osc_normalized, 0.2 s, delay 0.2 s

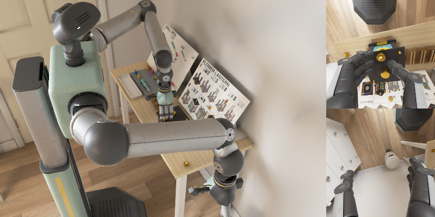R 413 -531 354, 0 0 -100, 0 100 0, 126, tips 0 -75 145, 23 74 147, 0 74 147, -23 74 147. L 407 105 177, 0 -3 -100, 6 100 -3, 34, tips 0 27 145, 23 -25 146, 0 -25 147, -23 -25 147. Base. Camera 135 -968 1209, 18 72 -67, 97 -24 0

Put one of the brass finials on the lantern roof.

[0.000, 0.000, 0.000, 0.000, 0.000, 0.000, -1.00, 0.000, 0.000, 0.000, 0.000, 0.000, 0.000, 0.000, 0.000, 0.000, 0.000, 0.000, 0.000, 0.002, -0.001, -0.069, 0.002, 0.007, 0.000, 0.53, 0.000, -0.020, -0.006, 0.000, 0.013, -0.003, 0.000, 0.007, -0.003, 0.000, 0.006, -0.003, 0.000, 0.000, 0.000]
